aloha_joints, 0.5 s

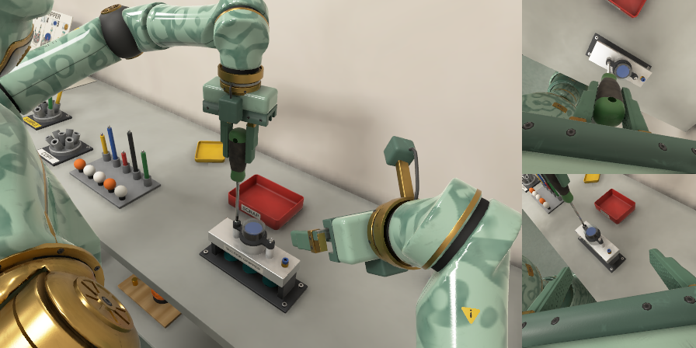R joints 38 66 1 124 -102 100 -52, 417 -259 271, 30 69 -66, 92 -39 0, 110. L joints 115 7 -82 88 -118 126 66, 431 -25 274, 0 1 -100, 45 -90 -1, 32. Torso joints 300. Base. Camera 80 -455 614, 57 60 -57, 75 -66 5
[2.013, 0.120, -1.428, 1.535, -2.057, 2.195, 1.150, 0.29, 0.666, 1.149, 0.010, 2.165, -1.777, 1.740, -0.901, 1.00, 0.300, 0.000, 0.000, 0.000]

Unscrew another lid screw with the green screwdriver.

[1.904, 0.110, -1.306, 1.552, -2.271, 2.357, 2.172, 0.00, 0.666, 1.148, 0.006, 2.162, -1.778, 1.739, -0.903, 1.00, 0.301, 0.000, 0.000, 0.000]
